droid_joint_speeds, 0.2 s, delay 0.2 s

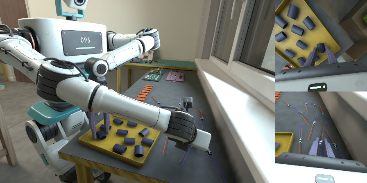R joints 77 6 -100 32 -35 57 -84, 622 60 20, 2 76 -65, 100 -3 0, 22. L joints 96 -7 -106 98 -87 72 79, 311 -96 21, 0 0 -100, -41 -91 0, 39. Torso joints 281. Base. Camera 690 -444 378, -49 80 -34, 84 53 3

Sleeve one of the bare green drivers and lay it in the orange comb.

[0.00, 0.00, 0.00, 0.00, 0.00, 0.00, 0.00, 0.94, 0.00, 0.00, 0.00, 0.00, 0.00, 0.00, 0.00, 0.79, 0.000, 0.000, 0.000, 0.00]
